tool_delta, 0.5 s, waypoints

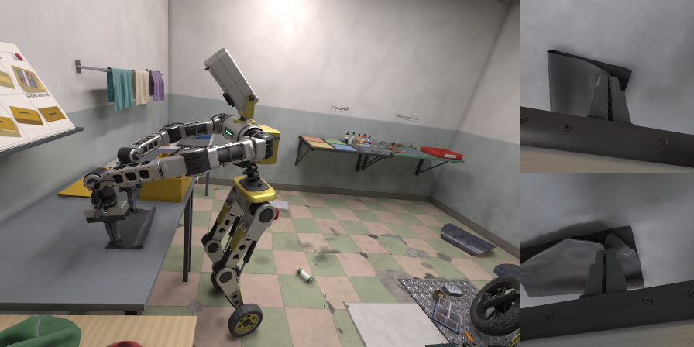R -462 535 872, 9 99 -15, -13 16 98, 2. L -421 539 672, 14 99 2, -98 14 -17, 2. Base. Camera 1400, 5 35 94, 99 -13 0

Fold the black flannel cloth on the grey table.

R509502518499498501503 L501509515502500501501 B500500500
